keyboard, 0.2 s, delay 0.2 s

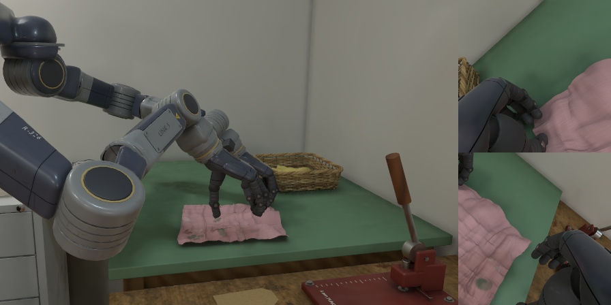R 17 299 831, 2 100 6, 96 -4 27, 64, tips 15 10 125, 21 90 126, 4 88 125, -12 89 121, -27 88 109. L 86 370 1083, 5 100 -5, -99 5 -11, 20, tips 15 -31 123, 21 -66 125, 4 -66 125, -12 -61 121, -28 -64 109. Base. Camera 385, 0 21 98, 100 -2 0

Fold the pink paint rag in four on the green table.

R> r1 x4 L> d1 r3 z4
